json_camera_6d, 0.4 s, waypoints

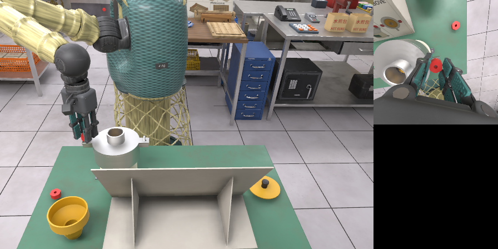R -307 23 885, -5 82 57, -91 -27 30, 27. Camera 728, 5 -82 -57
{"arm": {"position": [-0.307, 0.023, 0.885], "rotation": [-0.404, 0.505, -0.763, -0.913, -0.271, 0.304], "gripper": 0.027}}

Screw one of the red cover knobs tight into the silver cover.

{"arm": {"position": [-0.307, 0.023, 0.886], "rotation": [-0.954, 0.131, -0.269, -0.295, -0.561, 0.774], "gripper": 0.000}}
